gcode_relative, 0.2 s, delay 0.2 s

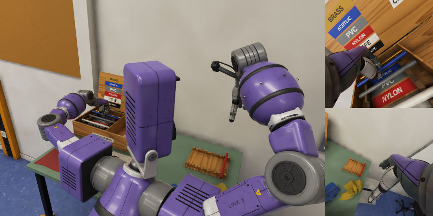R 375 -189 458, 0 0 -100, 100 0 0, 96, tips 15 -12 123, 21 106 124, 4 106 125, -13 107 122. L 549 606 93, 18 4 -98, -98 -11 -18, 8, tips 15 -36 125, 21 -58 125, 4 -59 125, -13 -57 122. Base. Camera -312 -315 787, 76 46 -46, 54 -84 6

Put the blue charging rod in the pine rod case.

T2 G91 G1 X0.2 Y-0.1 Z-2.6 A-0.2 B0.2 C-0.1 S0.0
